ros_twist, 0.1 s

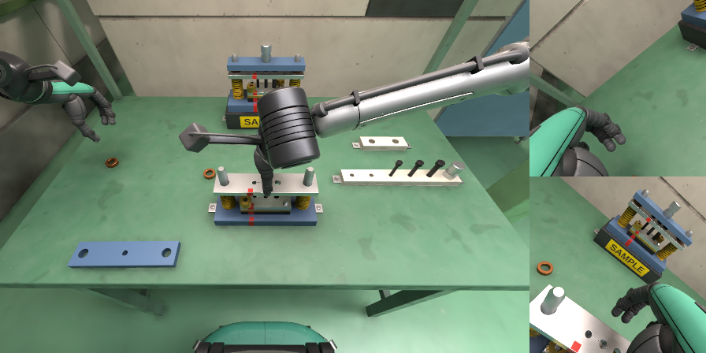R 411 -4 132, 0 1 -100, 100 2 0, 61, tips 16 9 125, 24 84 126, 6 85 125, -10 42 58, -22 41 53. L 543 380 138, -1 0 -100, -100 0 1, 45, tips 15 -16 124, 24 -77 125, 6 -77 126, -10 -40 66, -21 -40 59. Base. Head 0 44. Camera 135 0 468, 62 0 -78, 0 -100 0

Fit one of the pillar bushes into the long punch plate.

right_twist: {linear: {x: 0.070, y: -0.178, z: 0.146}, angular: {x: 0.00, y: -0.01, z: -0.10}}
right_gripper: {position: 0.064}
right_thumb: {thumb_x: 0.007, thumb_y: 0.012, thumb_z: 0.001}
right_index: {index_x: 0.000, index_y: 0.000, index_z: 0.000}
right_middle: {middle_x: 0.000, middle_y: 0.000, middle_z: 0.000}
right_ring: {ring_x: 0.000, ring_y: 0.001, ring_z: -0.011}
right_little: {little_x: 0.000, little_y: 0.000, little_z: 0.000}
left_twist: {linear: {x: 0.037, y: 0.132, z: -0.199}, angular: {x: 0.00, y: 0.00, z: 0.00}}
left_gripper: {position: 0.045}
left_thumb: {thumb_x: 0.000, thumb_y: 0.000, thumb_z: 0.000}
left_index: {index_x: 0.000, index_y: 0.000, index_z: 0.000}
left_middle: {middle_x: 0.000, middle_y: 0.000, middle_z: 0.000}
left_ring: {ring_x: 0.000, ring_y: 0.000, ring_z: 0.000}
left_little: {little_x: 0.000, little_y: 0.000, little_z: 0.000}
cmd_vel: {linear: {x: 0.000, y: 0.000}, angular: {z: 0.00}}
head: {pan: 0.00, tilt: 0.00}
